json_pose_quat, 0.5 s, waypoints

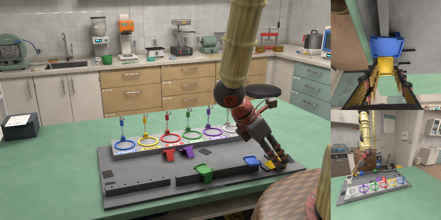R 421 -243 46, -12 -59 -80, 98 -20 0, 37. Base. Camera -114 394 483, 84 -42 -34, -46 -89 -3
{"arm": {"position": [0.421, -0.243, 0.046], "rotation": [0.201, 0.735, 0.600, -0.244], "gripper": 0.037}, "base": [0.000, 0.000, 0.000]}

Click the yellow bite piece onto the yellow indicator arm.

{"arm": {"position": [0.481, -0.192, 0.121], "rotation": [0.191, 0.655, 0.709, -0.177], "gripper": 0.027}}
